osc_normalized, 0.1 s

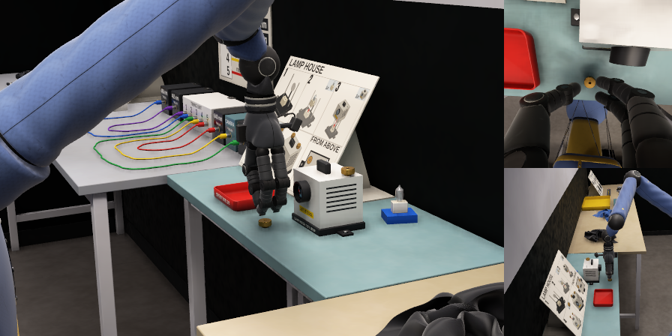R 656 83 55, 1 1 -100, 9 -100 -1, 25, tips 0 -24 176, 15 23 178, -15 24 179. Base. Camera 170 -1401 525, 29 92 -25, 95 -31 -3

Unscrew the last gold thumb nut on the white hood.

[0.002, -0.002, 0.139, 0.002, -0.002, -0.015, 0.68, 0.000, 0.000, 0.000, 0.000, 0.000, 0.000, 0.000, 0.000, 0.000, 0.000, 0.000, 0.000]
